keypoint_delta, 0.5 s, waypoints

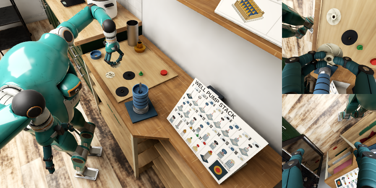R -277 595 283, 0 100 -1, 10 1 99, 126, tips 0 -75 146, 12 74 147, -12 74 147. L -163 748 909, 6 99 -15, 75 5 66, 14, tips 0 18 129, 12 -15 131, -12 -12 130. Base. Camera 1730, 0 75 66, 100 1 0

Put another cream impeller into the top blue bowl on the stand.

R501500500 L596427355493500496520502509t500496498i500504498m500501500 B500500500
